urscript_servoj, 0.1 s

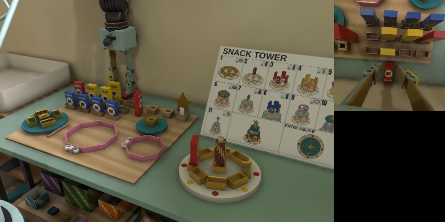R joints -13 41 96 0 43 17, 824 187 58, 0 0 -100, 7 100 0, 56. Torso joints 19. Camera -140 -580 551, 77 45 -45, 49 -87 -4
servoj([-0.2325, 0.7156, 1.6690, -0.0044, 0.7591, 0.3036])
rq_move(174)
set_torso([0.019])

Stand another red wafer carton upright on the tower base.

servoj([-0.2310, 0.7151, 1.6763, -0.0029, 0.7467, 0.3024])
